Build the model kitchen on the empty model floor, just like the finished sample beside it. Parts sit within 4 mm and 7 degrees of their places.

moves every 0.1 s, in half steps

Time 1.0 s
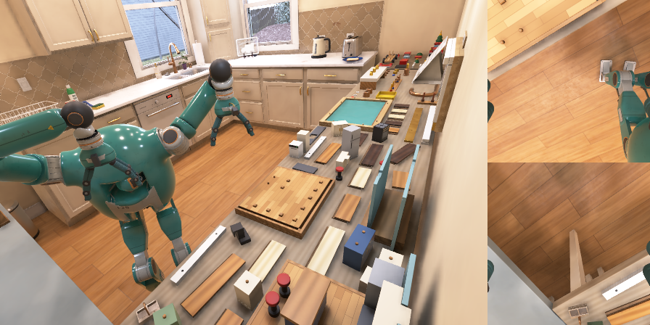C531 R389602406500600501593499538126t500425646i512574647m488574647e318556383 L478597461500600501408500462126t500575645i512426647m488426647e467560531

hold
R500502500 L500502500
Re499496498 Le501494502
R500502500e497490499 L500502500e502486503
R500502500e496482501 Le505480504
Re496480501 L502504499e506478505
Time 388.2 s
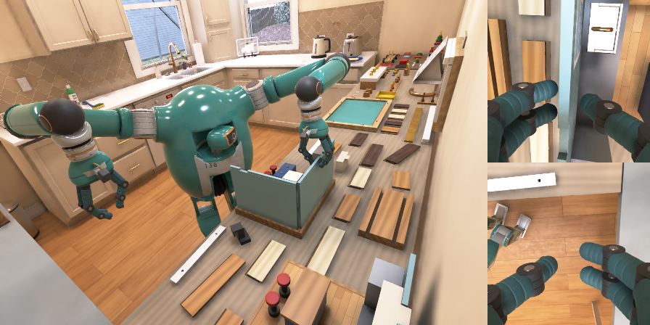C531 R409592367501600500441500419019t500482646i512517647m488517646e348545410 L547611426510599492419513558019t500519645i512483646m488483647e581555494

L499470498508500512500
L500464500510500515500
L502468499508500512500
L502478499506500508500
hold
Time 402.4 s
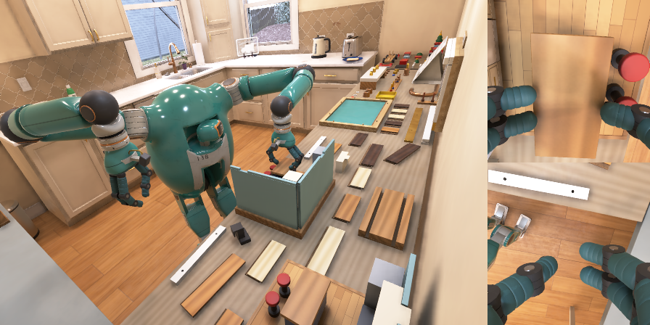C531 R424592376500600500464500407019t500482646i512517647m488517646e353544401 L523631455500600500418500557049t500533632i512467633m488467633e557566522

hold
hold
L499502498
L499504498
L501506497497502499500
L502510499
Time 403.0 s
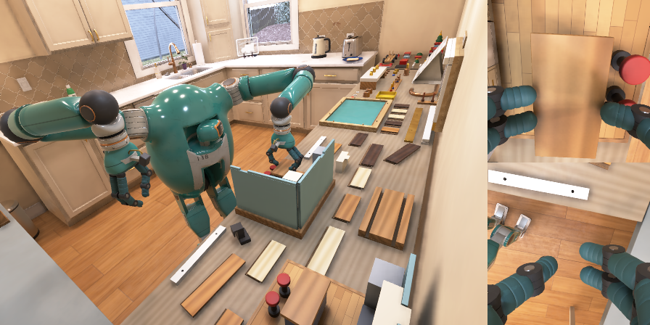C531 R423592376500600500464500407019t500482646i512517647m488517646e353544401 L523632455500600499419501558049t500533632i512467633m488467633e557567522

L500512500500500500500
L500510500
L500508500
Li500505498m500504499
L500500500
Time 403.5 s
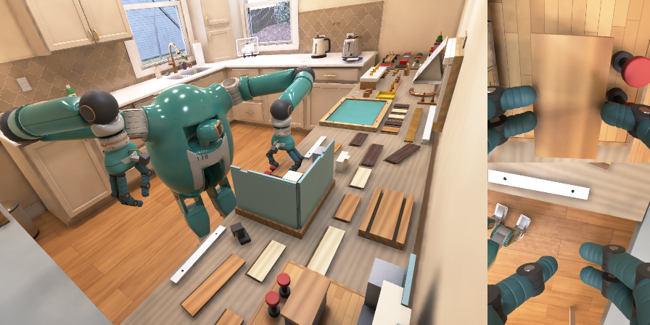C531 R423592376501600500464500407019t500482646i512517647m488517646e353544401 L523634455500600499418501558049t500534631i512467633m488467632e557568522

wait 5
Lt500495498i500503499m500503500
Lt500499500i500501500m500501500
Lt500501501i500499501m500499501
Lt500502503i500497503m500497503
Lt500503503i500497504m500497504
Lt500502503
hold
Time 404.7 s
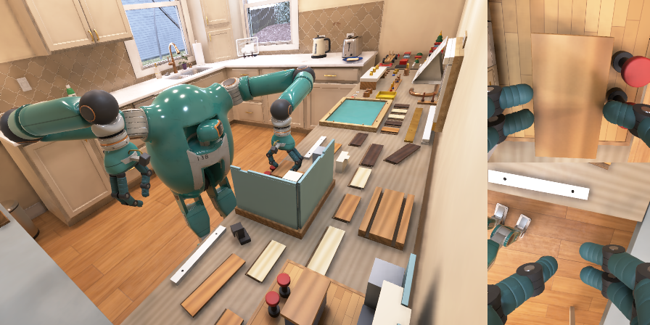C531 R423592376500600500464500407019t500482646i512517647m488517646e353544401 L523634455500600499418501558055t500537636i512464636m488464636e557568522

Li500500501
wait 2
R503502501t500499500i500501500m500501500 L500498500t500501501m500500501
R512510504500506500500t500491500i500509500m500509500 L500488500t500503503i500497504m500497504
R530522508500514500500t500483500i500517500m500517500 L501472502t500503503
R559544515500524500500t500483500i500517500m500517501 L509446506
